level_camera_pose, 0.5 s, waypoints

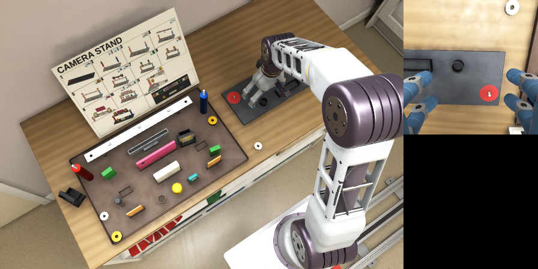R 204 971 500, 0 100 1, -82 1 -57, 94, tips 18 -56 147, 18 54 147, -18 53 147, -18 -54 147. Camera 1097, 0 94 34, 100 0 0
R551743375500600501418501443094t500500500i500500500m500500500r500500500

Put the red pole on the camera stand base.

R518724361500600500418500443062t500514500i500479500m500478500r500521500
